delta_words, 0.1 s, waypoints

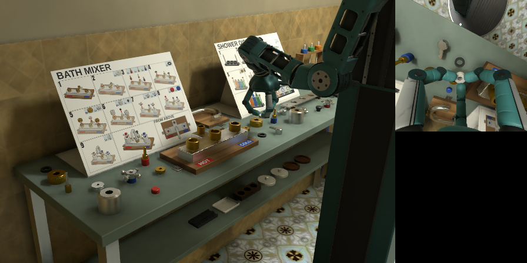R 220 454 1242, 1 100 0, -76 1 -65, 17, tips 0 -18 136, 13 7 136, -15 9 136. Base. Camera 526, 0 38 92, 100 -1 0

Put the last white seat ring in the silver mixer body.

R left 62 up 15 near 47 ccw 3 tipleft 1 close 15t500503499i497498498m504498498 B500500500
